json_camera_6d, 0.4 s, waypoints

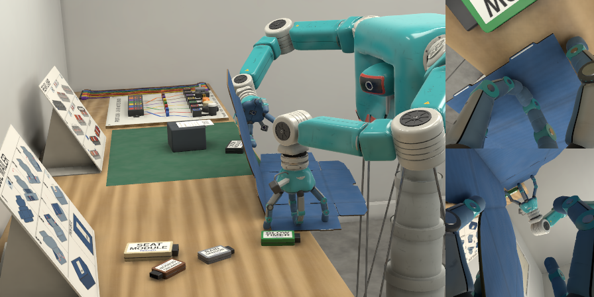R 100 -58 1884, 18 56 -81, 27 -82 -50, 97, tips 0 -56 123, 54 0 123, 0 54 123, -51 0 124. L 165 161 1541, 6 96 26, -98 11 -15, 119, tips 0 69 123, 5 0 121, 0 -63 123, -3 0 121. Base. Camera 1372, -4 -97 -26
{"right": {"position": [0.100, -0.058, 1.884], "rotation": [0.946, 0.126, 0.299, 0.268, -0.821, -0.505], "gripper": 0.097, "thumb": [0.000, -0.056, 0.123], "index": [0.054, 0.000, 0.123], "middle": [0.000, 0.054, 0.123], "ring": [-0.051, 0.000, 0.124]}, "left": {"position": [0.165, 0.161, 1.541], "rotation": [0.175, 0.249, -0.953, -0.983, 0.107, -0.152], "gripper": 0.119, "thumb": [0.000, 0.069, 0.123], "index": [0.005, 0.000, 0.121], "middle": [0.000, -0.063, 0.123], "ring": [-0.003, 0.000, 0.121]}, "base": [0.000, 0.000, 0.000]}

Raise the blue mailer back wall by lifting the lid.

{"right": {"position": [0.010, -0.069, 1.861], "rotation": [0.912, -0.408, -0.052, -0.395, -0.833, -0.389], "gripper": 0.097, "thumb": [0.000, -0.055, 0.123], "index": [0.055, 0.000, 0.123], "middle": [0.000, 0.055, 0.123], "ring": [-0.053, 0.000, 0.123]}, "left": {"position": [0.168, 0.174, 1.541], "rotation": [0.177, 0.244, -0.953, -0.981, 0.119, -0.152], "gripper": 0.125, "thumb": [0.000, 0.074, 0.122], "index": [0.000, 0.000, 0.120], "middle": [0.000, -0.066, 0.124], "ring": [-0.002, 0.000, 0.120]}, "base": [0.000, 0.000, 0.000]}
